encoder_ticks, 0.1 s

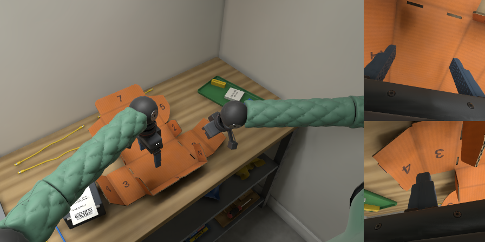R joints 1 65 -26 121 31 -64 56, 620 -464 87, 49 -8 -87, 17 99 0, 0. L joints 62 5 -86 82 64 -89 -22, 695 -234 97, -4 0 -100, 99 -16 -4, 87. Torso joints 863. Base. Camera 184 150 920, 48 -51 -72, -72 -69 1
2056,2792,1753,3424,2401,1314,2683,0,2758,2100,1074,2985,2781,1040,1798,87,863,0,0,2048

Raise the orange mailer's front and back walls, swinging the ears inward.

2043,2820,1757,3493,2408,1271,2727,0,2770,2097,1089,2960,2812,1022,1766,108,863,0,0,2048
